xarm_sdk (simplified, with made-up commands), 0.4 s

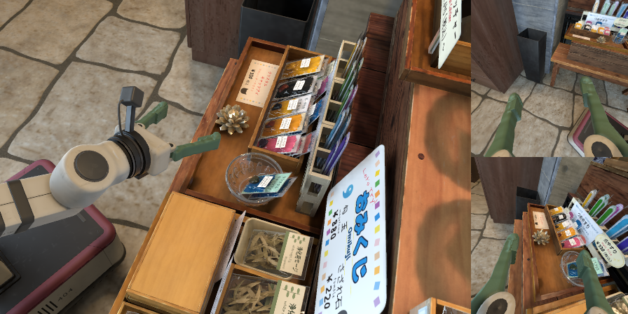R 328 -385 160, 92 8 -40, 11 -99 7, 100. L 388 301 167, 58 -65 -49, -59 -75 31, 100. Camera 54 -715 706, 43 35 -83, 68 -73 5
right.set_servo_cartesian([327.5, -384.9, 160.2, 170.3, -66.3, 15.3])
right.set_gripper_position(850)
left.set_servo_cartesian([388.0, 300.9, 167.3, 147.9, -54.9, -11.0])
left.set_gripper_position(850)

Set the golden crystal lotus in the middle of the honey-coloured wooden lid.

right.set_servo_cartesian([357.5, -375.0, 158.4, 170.9, -66.9, -5.1])
left.set_servo_cartesian([388.1, 301.1, 166.9, 147.8, -54.9, -11.0])
